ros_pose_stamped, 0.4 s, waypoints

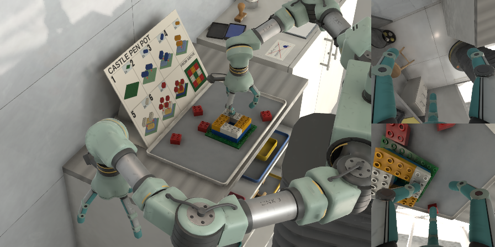R 428 -383 866, -1 -9 -100, -24 -97 9, 68, tips 0 -38 144, 38 22 146, -38 22 146. L 550 331 1058, 0 0 -100, 0 -100 0, 142, tips 0 82 147, 71 -41 147, -71 -41 147. Base. Camera 88 1199 2171, 24 -72 -65, -95 -31 0
right_pose: {position: {x: 0.4284, y: -0.3825, z: 0.8663}, orientation: {x: 0.992, y: -0.122, z: -0.001, w: 0.043}}
right_gripper: {position: 0.0681}
right_thumb: {thumb_x: 0.0000, thumb_y: -0.0377, thumb_z: 0.1444}
right_index: {index_x: 0.0382, index_y: 0.0222, index_z: 0.1462}
right_middle: {middle_x: -0.0383, middle_y: 0.0221, middle_z: 0.1462}
left_pose: {position: {x: 0.5505, y: 0.3308, z: 1.0581}, orientation: {x: 1.000, y: 0.000, z: 0.000, w: 0.001}}
left_gripper: {position: 0.1421}
left_thumb: {thumb_x: 0.0000, thumb_y: 0.0820, thumb_z: 0.1466}
left_index: {index_x: 0.0711, index_y: -0.0411, index_z: 0.1465}
left_middle: {middle_x: -0.0711, middle_y: -0.0410, middle_z: 0.1465}
base: {forward: 0.0000, left: 0.0000, turn_left: 0.000}

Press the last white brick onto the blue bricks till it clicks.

right_pose: {position: {x: 0.4270, y: -0.3915, z: 0.8789}, orientation: {x: 0.990, y: -0.123, z: -0.008, w: 0.061}}
right_gripper: {position: 0.0771}
right_thumb: {thumb_x: 0.0000, thumb_y: -0.0499, thumb_z: 0.1489}
right_index: {index_x: 0.0368, index_y: 0.0213, index_z: 0.1462}
right_middle: {middle_x: -0.0370, middle_y: 0.0211, middle_z: 0.1462}
left_pose: {position: {x: 0.5527, y: 0.3284, z: 1.0579}, orientation: {x: 1.000, y: 0.000, z: -0.001, w: 0.001}}
base: {forward: 0.0002, left: 0.0001, turn_left: 0.000}
